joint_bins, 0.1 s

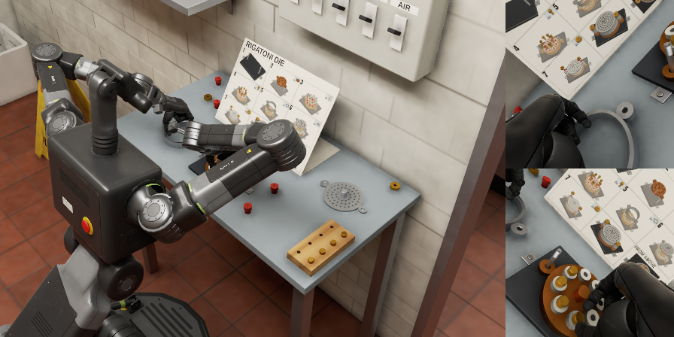R joints 127 23 -110 133 63 -72 105, 395 -17 69, 3 0 -100, 97 22 3, 9, tips 15 28 124, 16 59 126, 7 45 63, -10 43 56, -22 42 51. L joints 126 72 -119 135 60 -57 59, 433 234 46, 3 -1 -100, -97 25 -3, 40, tips 15 -9 125, 16 -84 126, 7 -44 74, -10 -40 66, -21 -39 59. Torso joints 186. Base. Camera -430 -1054 1245, 51 54 -67, 73 -68 0

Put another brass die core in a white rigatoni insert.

131 133 130 129 133 128 123 71 128 124 128 128 133 128 128 128 130 128 128 129 128 128 130 128 128 128 128 128 128 128 106 128 128 128 128 128 128 128 128 128 128 128 128 128 128 128 128 128 128 128
